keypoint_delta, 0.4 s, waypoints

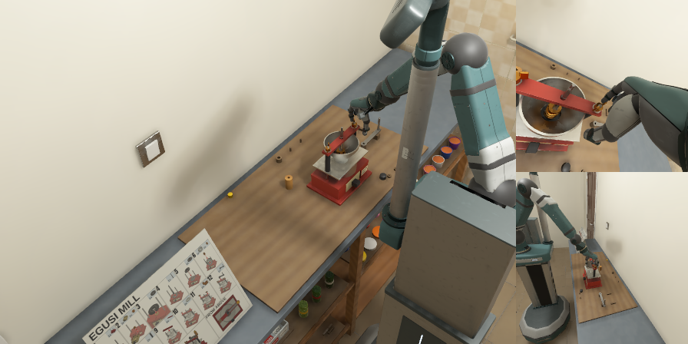R 248 1135 1318, -1 100 0, -42 0 91, 42, tips 16 8 124, 15 87 125, 6 43 74. Base. Camera 1378, -6 71 70, 100 8 0

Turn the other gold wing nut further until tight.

R513500504499500496497500504t500500500i495500499m500500500 B500500499
